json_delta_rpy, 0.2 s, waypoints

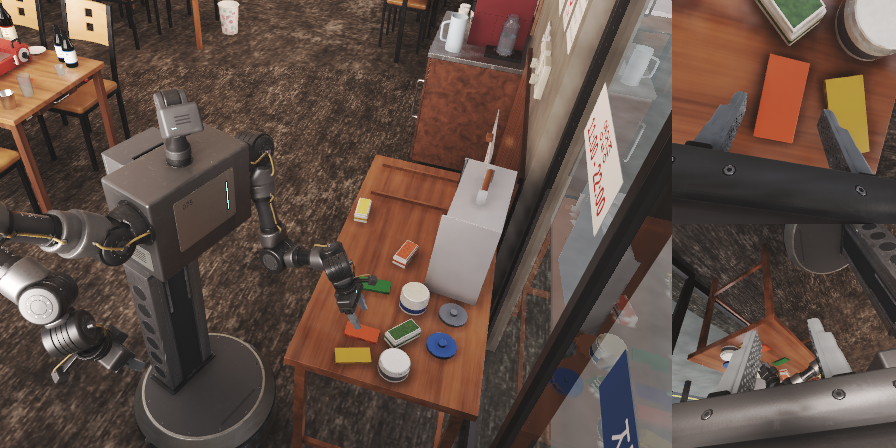R 301 -410 390, 0 44 -90, -100 1 0, 46. L 525 226 83, 40 13 -91, 31 -95 0, 70. Base. Camera 1003 -757 1411, -39 64 -66, 82 57 7

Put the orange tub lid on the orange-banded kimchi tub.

{"right": {"position": {"x": 0.0, "y": 0.2, "z": 0.1}}, "left": {"position": {"x": 4.9, "y": 0.9, "z": -31.1}, "rotation": {"roll": 0.0, "pitch": 0.0, "yaw": -0.5}}}
